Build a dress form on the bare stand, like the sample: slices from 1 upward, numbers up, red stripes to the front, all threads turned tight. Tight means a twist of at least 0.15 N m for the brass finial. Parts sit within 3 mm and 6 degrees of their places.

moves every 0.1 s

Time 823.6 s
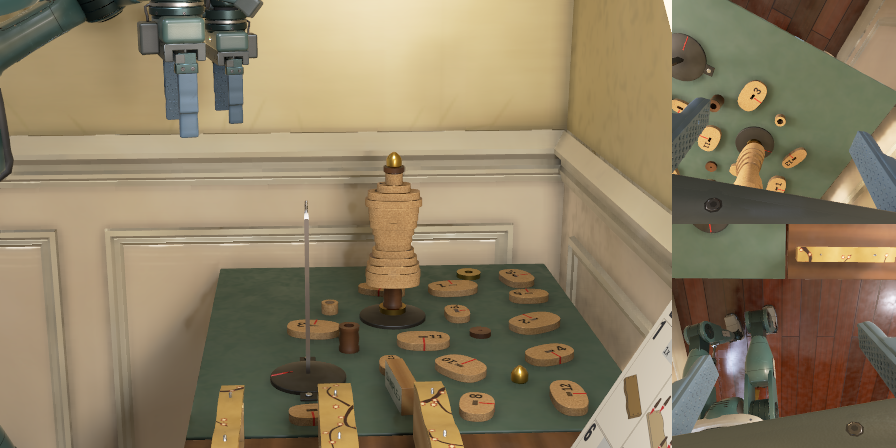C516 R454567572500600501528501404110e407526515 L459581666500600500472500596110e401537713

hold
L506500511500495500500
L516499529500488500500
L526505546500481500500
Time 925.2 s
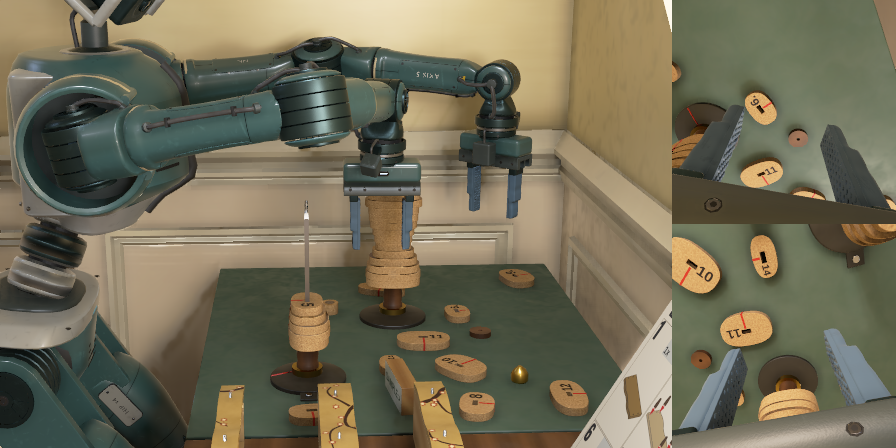C516 R516625640499600502400499499062e494561569 L564625687500600500578500437061e493568710

L500501500
R500505500e500506499 L500505500e500504499
R500513500e500514499 L500513500e500511499
R500521500e500521499 L500520500e500519500
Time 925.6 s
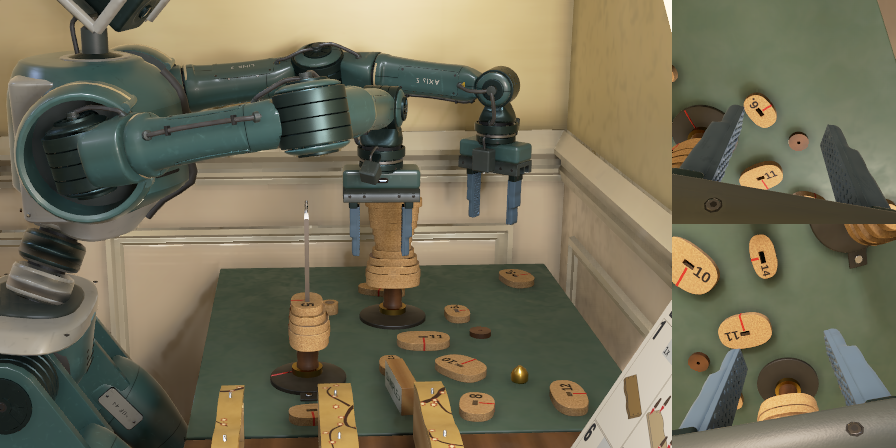C516 R516629640499600502400499499062e494564568 L564629687500600500578500437061e493570710

R500526500e500524500 L500525500e500524500
R500527500e500525500 L500527500e500526500
R500526500e500525500 L500526500e500525500
R500523500e500523500 L500524500e500523500
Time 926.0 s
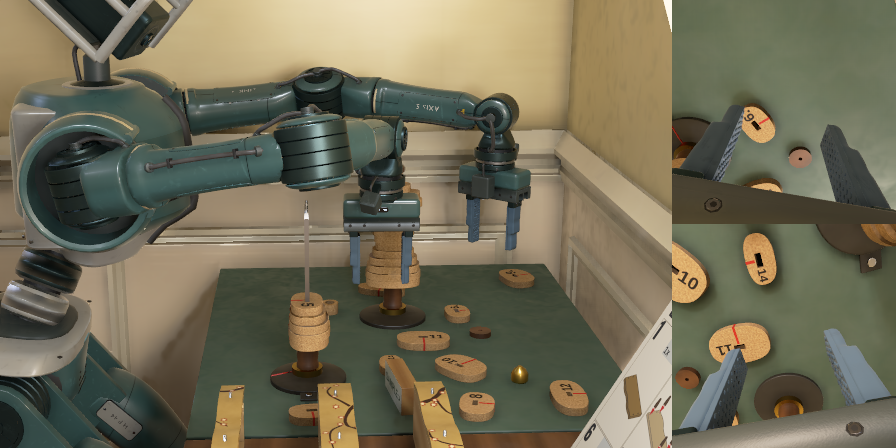C516 R516640640499600502400499499062e494574568 L564640687500600500578500437061e493581710

R500519500e500521499 L500519500e500520500
R500510500e499514499 L500510500e500514500
Re499505499 L500503500
R500500500
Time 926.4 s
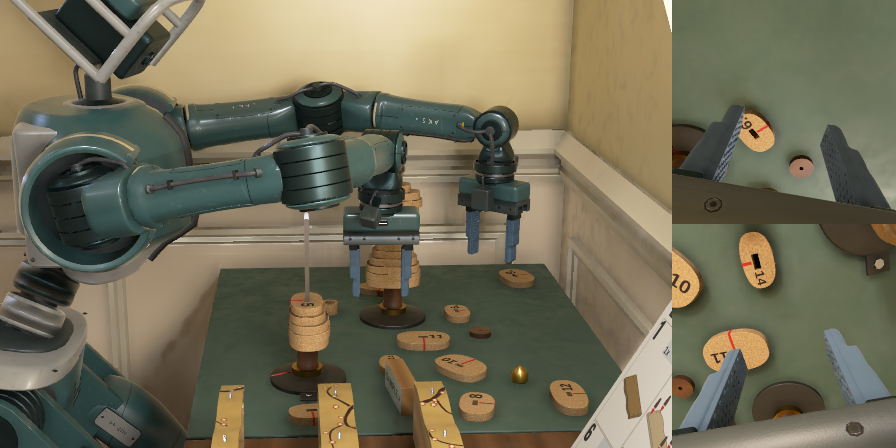C516 R516644640499600502400499499062e494580568 L564644687500600500578500437061e493587710

hold
hold
hold
B503500500
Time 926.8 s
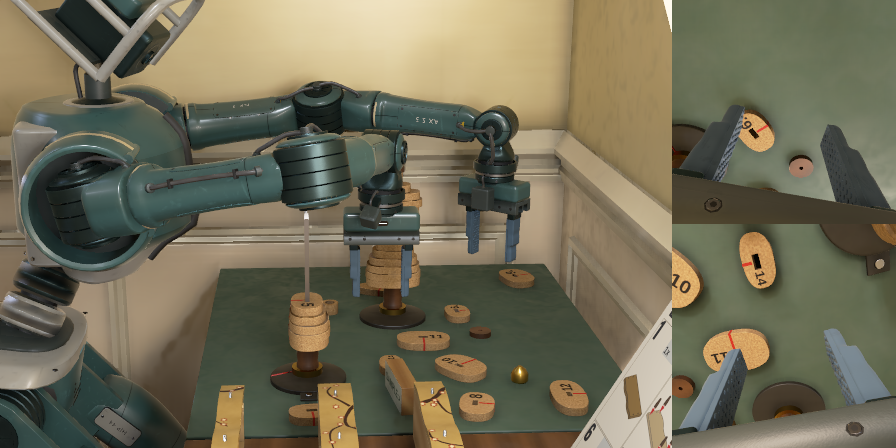C516 R516644640499600502400499499062e494580568 L564644687500600500578500437061e493587710

B510501500
B515502500
B511501500
hold
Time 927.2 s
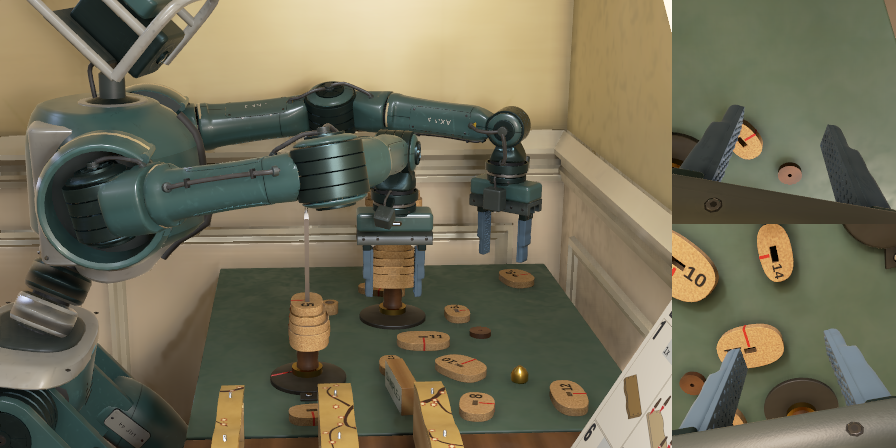C516 R521644641499600502400499499062e498580569 L569644688499600500578500437061e497587711

hold
hold
hold
hold
hold
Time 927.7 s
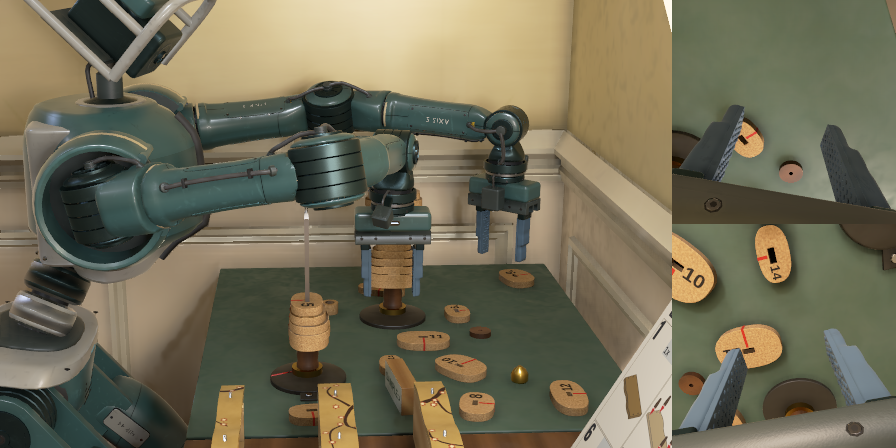C516 R520644640499600502400499499062e498580569 L568644688500600500578500437061e497587710

R500484500
R500469500
R500463500
R501468500501501501487
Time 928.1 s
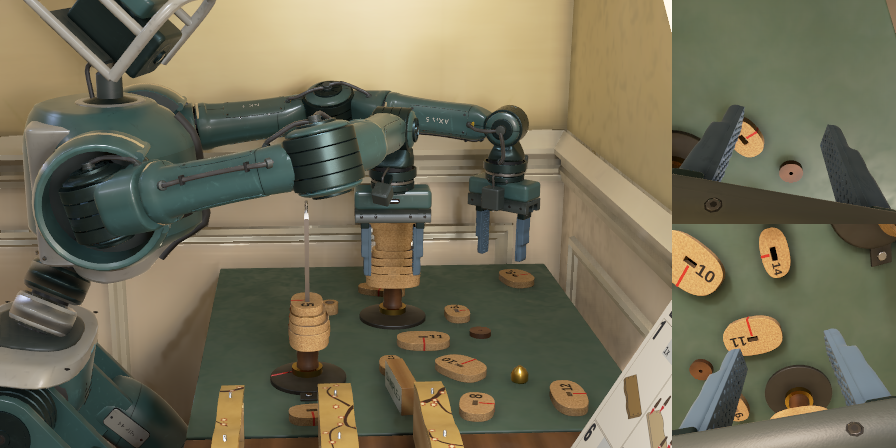C516 R520634640499600502400499499062e497576569 L568644688500600500578500437061e497587710

R505480499509505508500
R510491499519510515500
R513496501528514520500
R512492504533516521500
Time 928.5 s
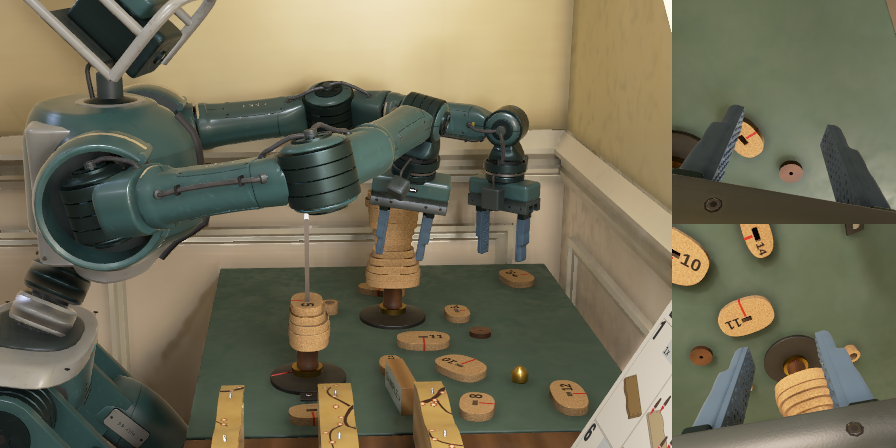C516 R524628640483595527402480509049e495581561 L568644687500600500578500437061e497587710

R508486507535517521500
R505481510535518521500
R502477512534519522500e488530475
R499475513533519524500
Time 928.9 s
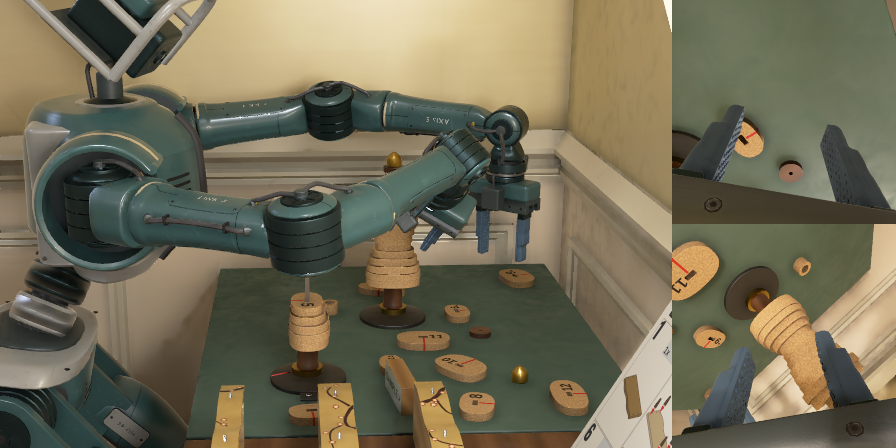C516 R527620644472562574417446514049e491595550 L568644688500600500578500437061e497587710

R494474513530518527500
R491475513528517530500
R487478513524515532500
R485482512520513533500
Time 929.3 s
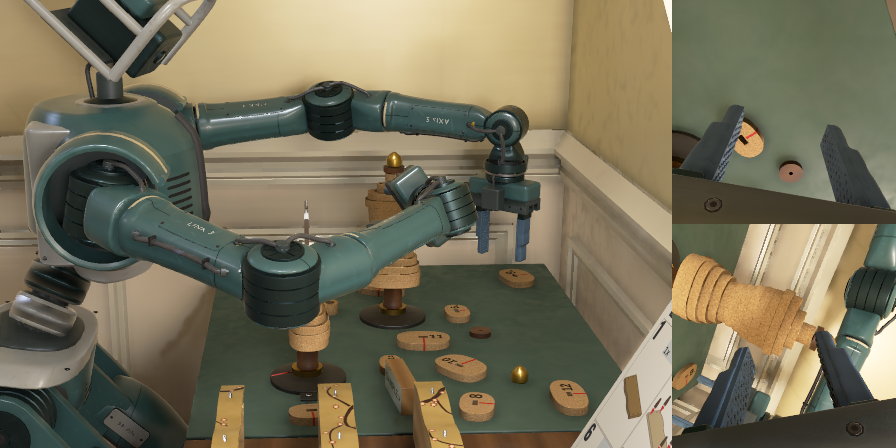C516 R524610648478516596449414503049e485608542 L568644688500600500578500437061e497587710

R486488509514510527500
R490493506509506519500
R494497503505502510500
hold
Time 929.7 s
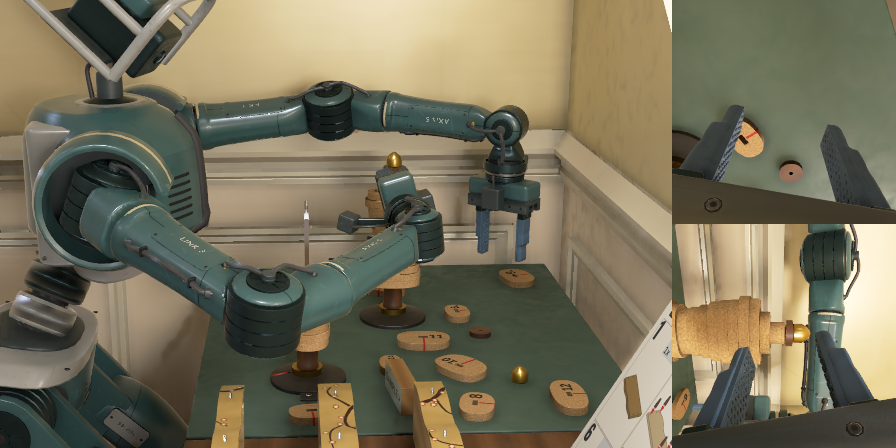C516 R520606651486496599477403493049e480614539 L568644688500600500578500437061e497587710

hold
hold
Re501492498
Re502481496
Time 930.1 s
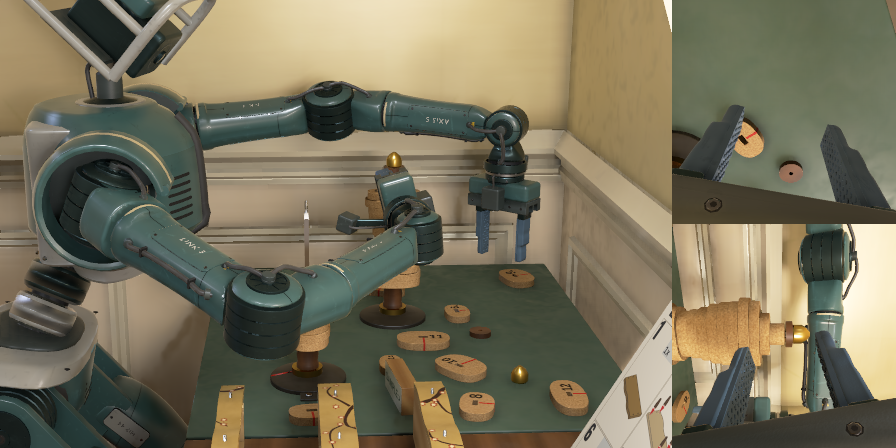C516 R520606651486496599477403492049e480614539 L568644688500600500578500437061e497587710

Re503477497
Re504475499
Re504474500
Re503475500
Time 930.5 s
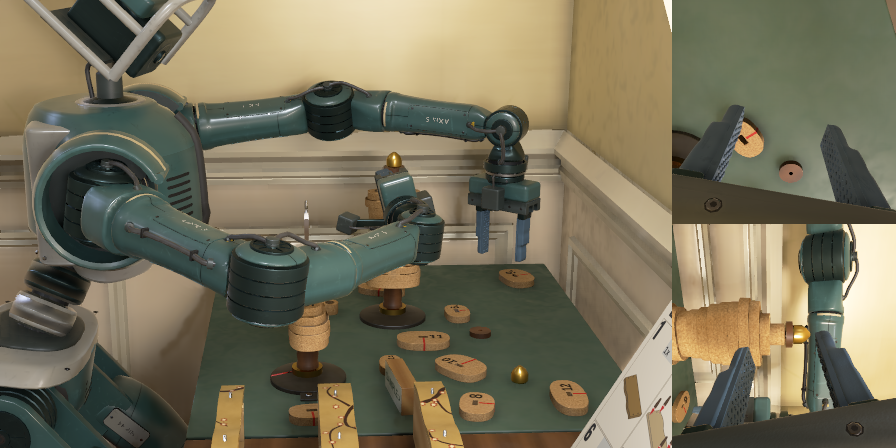C516 R520606651486496599477403492049e482603538 L568644688500600500578500437061e497587710

Re503475501
Re502473501
R500500500e502473503 Le500502500
Re503469506
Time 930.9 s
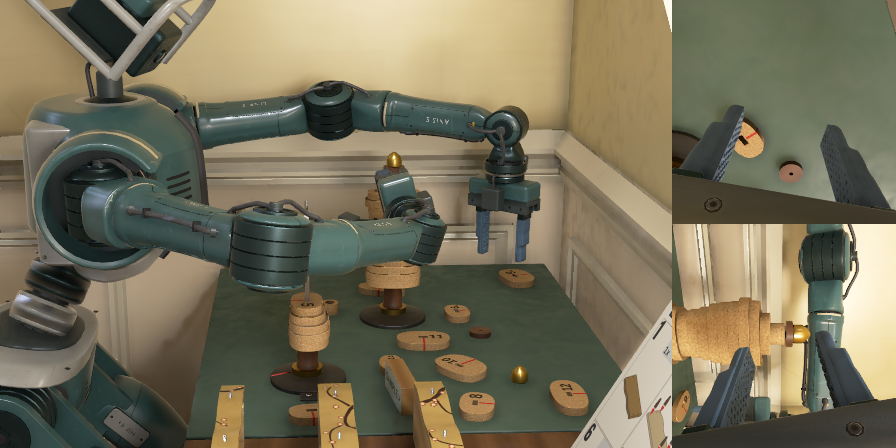C516 R520606651486496599477403492049e483593539 L568644687500600500578500437061e497587710

R500500499e502471506
Re502474507
Re503477509
R500500500
